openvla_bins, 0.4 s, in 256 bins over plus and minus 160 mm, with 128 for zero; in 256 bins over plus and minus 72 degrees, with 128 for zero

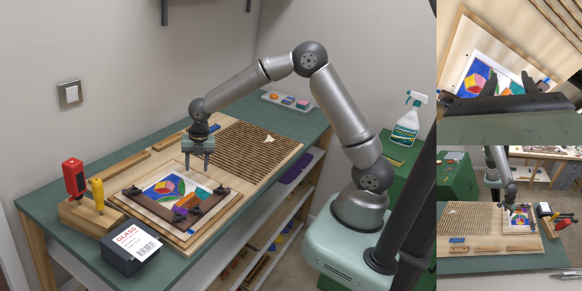R -77 77 1165, -8 85 51, 99 3 11, 53. Base. Camera 762, 8 -86 -51

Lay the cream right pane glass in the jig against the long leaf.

187 99 188 127 136 133 122 128 128 128
